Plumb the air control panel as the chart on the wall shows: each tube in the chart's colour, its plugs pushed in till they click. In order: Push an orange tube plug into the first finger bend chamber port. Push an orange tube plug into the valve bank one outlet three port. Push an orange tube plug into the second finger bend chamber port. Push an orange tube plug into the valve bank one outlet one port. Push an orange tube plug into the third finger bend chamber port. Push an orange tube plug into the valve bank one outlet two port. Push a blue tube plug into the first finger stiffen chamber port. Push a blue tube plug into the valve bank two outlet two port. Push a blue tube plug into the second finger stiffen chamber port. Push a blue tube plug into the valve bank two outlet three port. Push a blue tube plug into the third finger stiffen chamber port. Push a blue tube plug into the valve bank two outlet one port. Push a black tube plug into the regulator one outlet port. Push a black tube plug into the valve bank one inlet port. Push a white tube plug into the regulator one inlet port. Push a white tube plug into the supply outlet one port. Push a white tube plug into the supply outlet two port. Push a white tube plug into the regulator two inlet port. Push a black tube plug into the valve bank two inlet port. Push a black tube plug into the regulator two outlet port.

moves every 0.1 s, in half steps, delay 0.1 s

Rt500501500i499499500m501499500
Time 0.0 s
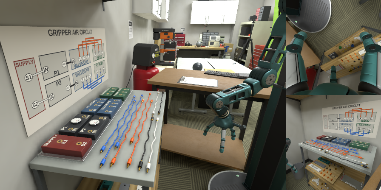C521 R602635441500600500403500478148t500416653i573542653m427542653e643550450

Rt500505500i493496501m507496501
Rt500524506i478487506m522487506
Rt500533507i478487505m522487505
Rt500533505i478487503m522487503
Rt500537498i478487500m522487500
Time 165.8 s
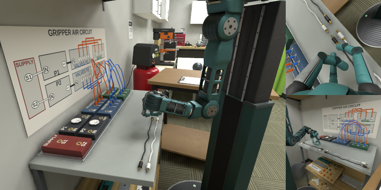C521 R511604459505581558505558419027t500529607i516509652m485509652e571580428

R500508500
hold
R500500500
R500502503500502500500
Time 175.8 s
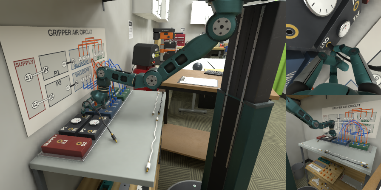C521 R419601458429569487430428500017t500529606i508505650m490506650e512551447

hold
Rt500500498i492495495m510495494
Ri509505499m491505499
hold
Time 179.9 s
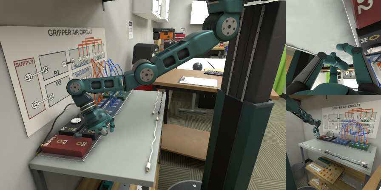C521 R460604410530587539464473589027t500529607i516509652m485509653e500536415

R497498500500500503500
R482484497499502509500
R467470494496506519500
R449460496496506534500
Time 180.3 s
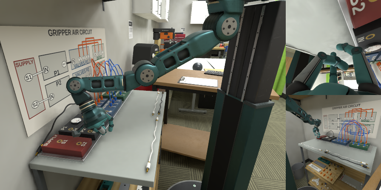C521 R456601409525589538467471590027t500529607i516509652m485509653e501538415

R441460505495504545500
R440462512494502550500
R446472518493500551500
R449480521493498551500
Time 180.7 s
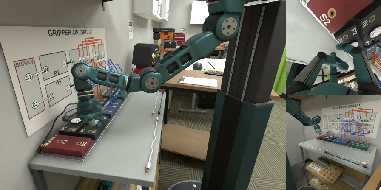C521 R445594410498594534478467592027t500529607i516509652m485509653e505545417

R451484522492498550500
R451484522493498551500
R450484519493498551500
R449486521493498551500
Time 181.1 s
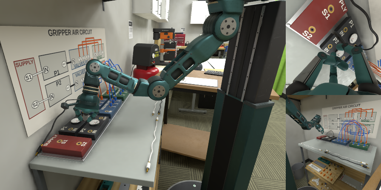C521 R433590415463589528490466593027t500529607i516509652m485509653e513555421

R448488522492498553500
R448488522492498553500
R450488523493498551500
R452490520494498547500
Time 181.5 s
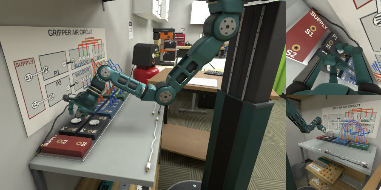C521 R420586419429567522502470596027t500529607i516509652m485509653e523563426

R456494518494498540500
R460502516497500529500
R465510515499502516500
R479508510500500507500
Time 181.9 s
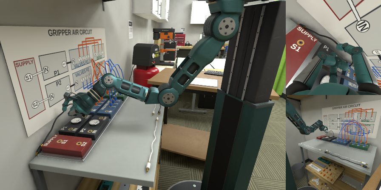C521 R411586423417551521508474596027t500529607i516509652m485509653e525565428

hold
hold
hold
R501500498
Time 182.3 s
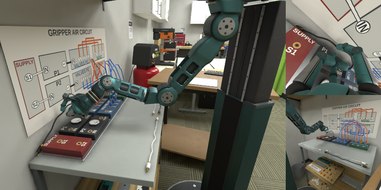C521 R410586424416550521508474596027t500529607i516509652m485509653e525565428

hold
R500500497
R500500497
hold
hold
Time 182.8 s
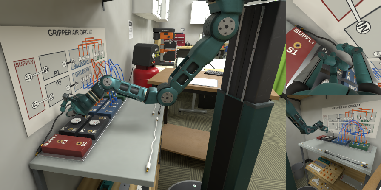C521 R410586423416550520508474596027t500529607i516509652m485509653e525564428

hold
R486508502
R473516508
R466518510
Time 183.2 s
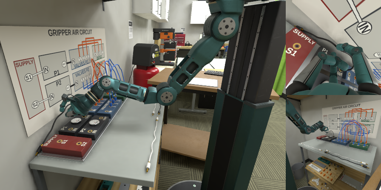C521 R407588424416550521508474596027t500529607i516509652m485509653e522563428

R467518509
R474514506
R484510506499502502500
R493504503
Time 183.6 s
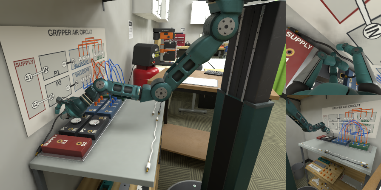C521 R401591425416550521509474596027t500529607i516509652m485509653e517559429

R497500500500500500500
hold
hold
hold
hold
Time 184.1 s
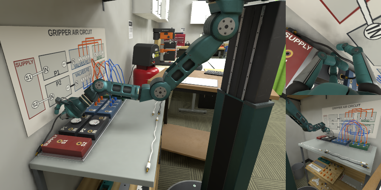C521 R401591425416550521509474596027t500529607i516509652m485509653e517559429

Ri484491493m517490491
Ri483490491m519489489
Ri483490490m517490489
Ri486492492
Ri486492492
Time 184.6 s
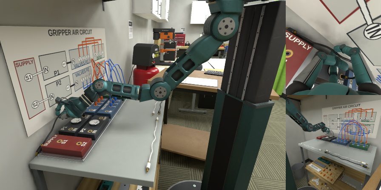C521 R401591425416550521509474596015t500529607i509505649m492504649e517559429

hold
Rt500500499
Rt500500498
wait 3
Rt500500501
R500498500t500500502
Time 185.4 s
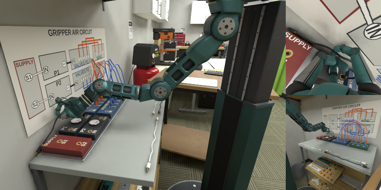C521 R401591425416550521509474596015t500529605i509505649m492504649e517559429

R500490500
R502480501497502500500
R504470501494502498500
R507460500492500497500t500500499
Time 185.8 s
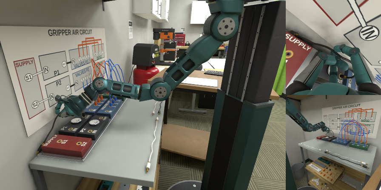C521 R401588425416550521509476597015t500529607i509505649m492504649e517559429

R511456498489494495500t500500498
R516458499486490492500
R517464497484488491500
R517470497487488491500
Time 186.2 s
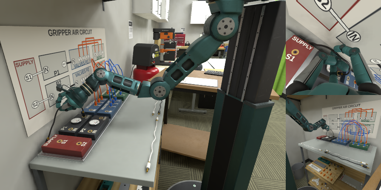C521 R405579425418556511503485599015t500529605i509505649m492504649e517558432

R515478496489490492500t500500501
R510486497492492494500t500500502
R504492498
hold
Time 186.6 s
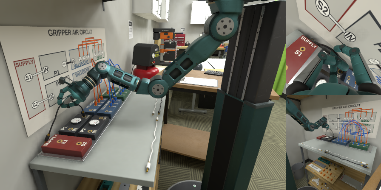C521 R407576424420560503496491600015t500529607i509505649m492504649e516557434

hold
Rt500500498
hold
R503492500498498499500
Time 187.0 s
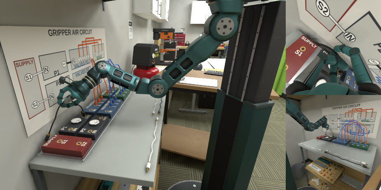C521 R407576424420560503496491600015t500529606i509505649m492504649e516557434

R505478503497496500500
R513466502496492502500
R528460495496486502500t500500501
R541466483498480499500t500500502
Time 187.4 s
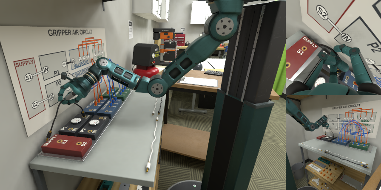C521 R409571424420560498492493599015t500529605i509505649m492505649e515557435

R550480474504476498500
R555492467508476496500
R558496462512478496500
R558500462514478500500t500500498
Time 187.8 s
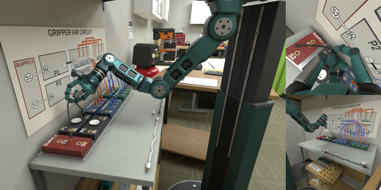C521 R419569422423562488478491597016t500529607i507504649m491505650e519559436

R560506464516478501500
R560514466519480501500
R558520472520482502500
R556528476521482505500t500500501
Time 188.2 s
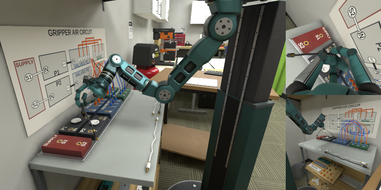C521 R432573416424564485463478590011t500529605i500500645m490506650e526565434

R553540483522486503500
R545546488522486503500t500500502
R538550490519486504500t500500501
R535552492519488504500
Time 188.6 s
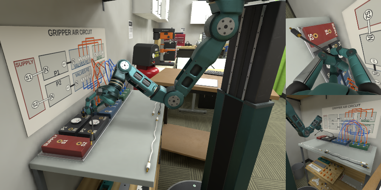C521 R441582413424563486455463581011t500529607i499500645m490506650e535571431

R533554494522490503500
R532554493521490505500t500500498
R523558494519492504500
R516558499517494504500
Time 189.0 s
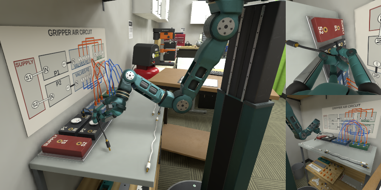C521 R447592412423562489451452573011t500529605i499500645m490505650e542574429

R507550500514494505500
R502540504509496504500t500500501
R500528503508498503500
R500518503t500500502
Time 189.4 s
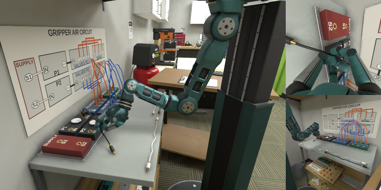C521 R448603413421561492450443566011t500529605i499500644m491505650e548576428

Rt500500501
hold
hold
Rt500500498
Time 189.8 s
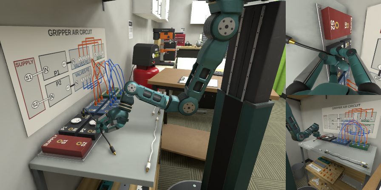C521 R448604413421561493450443565011t500529606i499499644m491505650e549576428

hold
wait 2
R500498500t500500501
hold
Rt500500502
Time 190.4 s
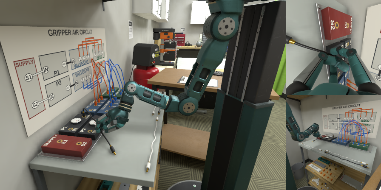C521 R448603413421561493450443565011t500529605i499499644m491505650e548576428

hold
Ri509505508m494504503
Ri516509508m492505503
Rt500500498
Ri511507503
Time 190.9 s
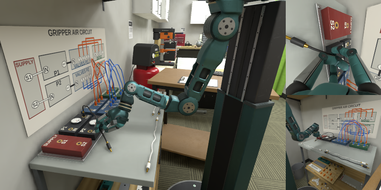C521 R448603413421561493450443565021t500529607i509505651m485508652e549576428

hold
hold
Rt500500501
hold
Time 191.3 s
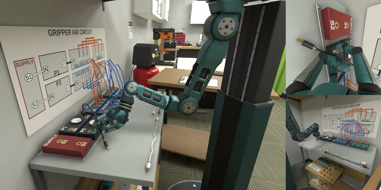C521 R448603413421561493450443565029t500529605i517510653m483510653e549576428

Rt500500502
Rt500500501
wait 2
R509502501498506499500
R517502504496514495500
R518502503494526488500
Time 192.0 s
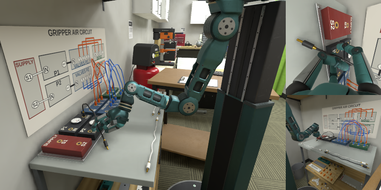C521 R449604413421561494451443566029t500530606i517510653m483510653e549576428

R513498499491540484500
R509496494491546481500
R507496493492546477500
R506498492495544472500
